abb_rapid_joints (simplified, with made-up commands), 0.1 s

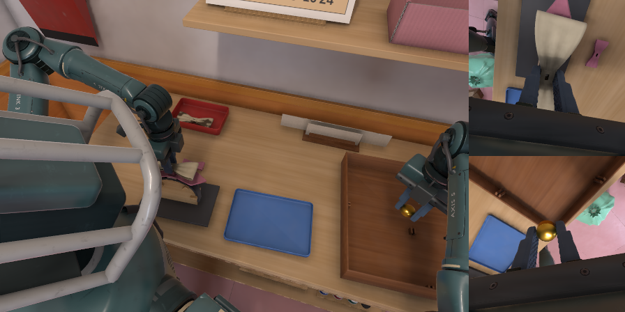R joints 106 54 -88 73 -85 108 -145, 513 -391 233, -1 0 -100, -27 -96 1, 26. L joints 125 43 -108 129 -66 80 13, 321 136 177, 0 0 -100, 92 40 0, 19. Torso joints 358. Base. Camera 43 -272 783, 51 37 -77, 60 -80 1
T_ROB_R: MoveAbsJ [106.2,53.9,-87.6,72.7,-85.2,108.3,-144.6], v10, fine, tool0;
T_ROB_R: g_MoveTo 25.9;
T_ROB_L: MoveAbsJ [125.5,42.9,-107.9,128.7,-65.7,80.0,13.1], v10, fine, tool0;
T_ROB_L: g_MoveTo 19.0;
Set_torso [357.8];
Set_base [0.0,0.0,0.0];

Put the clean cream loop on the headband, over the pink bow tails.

T_ROB_R: MoveAbsJ [106.2,53.9,-87.6,72.6,-85.2,108.3,-144.6], v10, fine, tool0;
T_ROB_R: g_MoveTo 0.0;
T_ROB_L: MoveAbsJ [124.8,42.8,-108.4,129.1,-66.7,79.3,13.4], v30, fine, tool0;
T_ROB_L: g_MoveTo 14.3;
Set_base [-0.1,0.0,0.0];
